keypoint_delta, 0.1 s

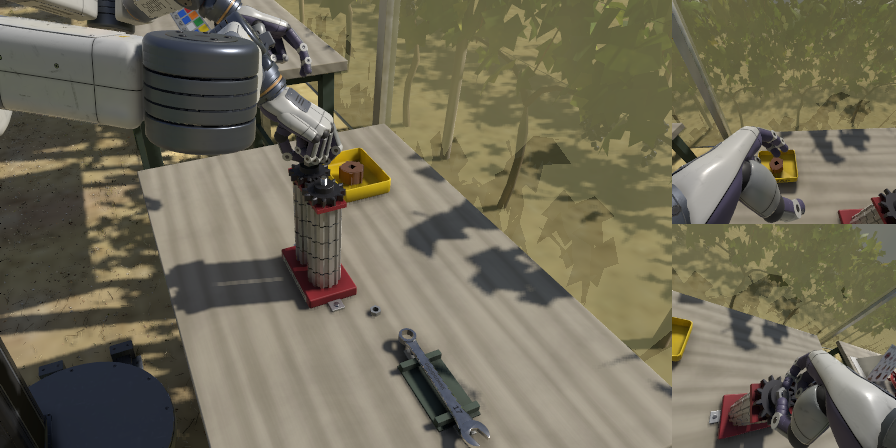R -37 458 755, 0 100 1, 99 1 -16, 5, tips 18 33 106, 19 60 109, 7 45 63, -10 42 56, -22 42 51. L -88 384 961, 36 82 -45, -78 0 -62, 69, tips 15 -5 124, 24 -89 126, 6 -89 125, -10 -40 66, -21 -39 59. Base. Camera 677, 1 61 79, 100 -1 0

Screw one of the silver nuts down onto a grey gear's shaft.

R499502502509500506491500489t501506497i501491495m500500500r500500500l500500500 L501501500503499503496499498t500500500i500500500m500499500r500500500l500500499 B500500500
